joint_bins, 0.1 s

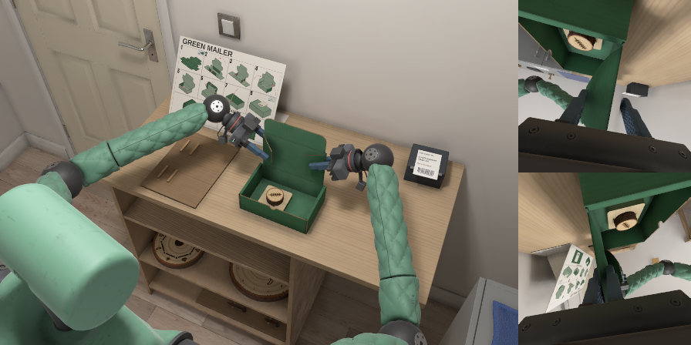R joints 47 30 -37 83 100 -75 -60, 890 -110 1038, 0 87 -49, -100 0 0, 8. L joints 57 33 -56 83 110 -62 -60, 891 44 1037, 0 -87 -50, 100 0 0, 56. Torso joints 779. Base. Camera -116 -422 2172, 60 30 -75, 43 -90 -2

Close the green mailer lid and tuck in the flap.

128 128 128 128 128 128 128 0 128 128 128 129 127 129 129 85 128 128 128 128
